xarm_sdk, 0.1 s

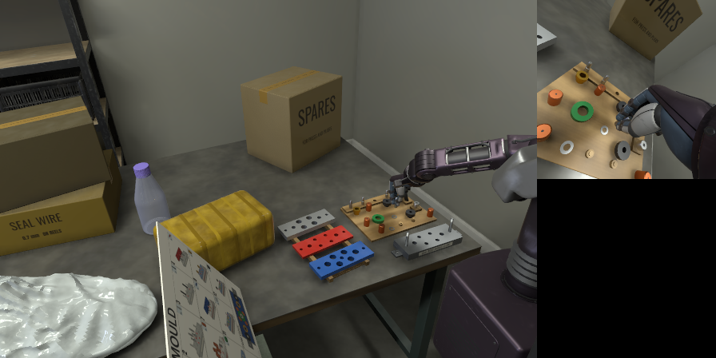R 605 -117 60, 0 0 -100, 100 4 0, 0, tips 13 33 105, 21 44 105, 5 47 106, -9 35 49, -18 34 45. Base. Camera -256 405 741, 84 -14 -52, -20 -98 -7
arm.set_servo_cartesian([605.2, -117.1, 60.1, 179.8, 0.1, 92.4])
arm.set_gripper_position(2)
arm.move_thumb(13.1, 32.6, 104.8)
arm.move_index(20.8, 43.5, 105.5)
arm.move_middle(5.4, 47.3, 106.1)
arm.move_ring(-8.7, 34.6, 49.1)
arm.move_little(-18.0, 34.1, 44.6)
base.move(0.0, 0.0, 0.0)

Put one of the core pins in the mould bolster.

arm.set_servo_cartesian([551.7, -135.7, 62.4, 180.3, 0.1, 95.2])
arm.set_gripper_position(0)
arm.move_thumb(13.7, 41.0, 101.8)
arm.move_index(19.2, 40.1, 103.7)
arm.move_middle(5.1, 41.9, 103.6)
arm.move_ring(-8.4, 34.4, 49.5)
arm.move_little(-17.4, 33.5, 44.9)
base.move(0.1, 0.0, 0.0)
